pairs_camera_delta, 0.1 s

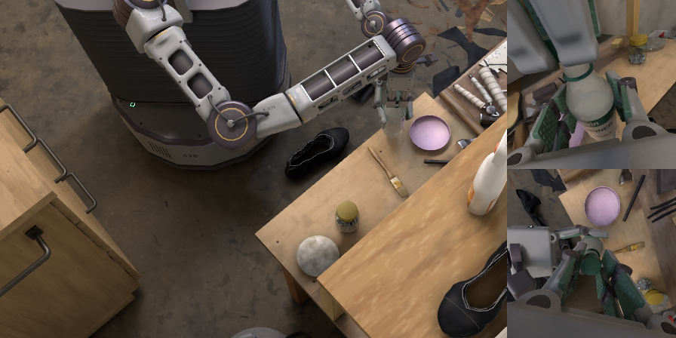R 348 -179 1645, 14 40 91, -7 92 -39, 27. L 360 -137 1722, 18 98 -5, -98 18 5, 54. Camera 2081, -13 -41 -90

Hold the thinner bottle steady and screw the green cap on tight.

R: position x=+0 y=+2 z=+3 grip=-12 | L: position x=+0 y=+0 z=+0 grip=-11
